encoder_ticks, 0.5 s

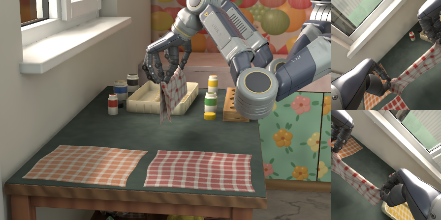R joints -48 64 41 94 -44 -100 -16, 549 -74 970, 1 0 -100, 100 3 1, 0, tips 16 33 123, 21 48 125, 4 46 125, -13 47 121, -28 49 110. L joints 28 72 -52 93 46 -95 31, 566 119 971, 1 -1 -100, -98 21 -1, 5, tips 14 -35 123, 21 -48 125, 4 -63 124, -13 -49 122, -28 -51 109. Torso joints 478. Base. Camera 370 1571 1278, 12 -96 -26, -99 -13 0
1503,2782,2513,3123,1548,913,1869,0,16,33,123,21,48,125,4,46,125,-13,47,121,-28,49,110,2366,2865,1452,3107,2574,965,2405,5,14,-35,123,21,-48,125,4,-63,124,-13,-49,122,-28,-51,109,478,0,0,2048

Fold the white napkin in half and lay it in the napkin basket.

1506,2782,2516,3126,1551,911,1865,0,16,45,120,20,40,122,4,43,123,-13,48,121,-28,48,110,2361,2866,1450,3105,2572,964,2408,0,16,-45,120,20,-39,122,4,-63,124,-13,-49,122,-28,-52,109,478,0,-52,2048
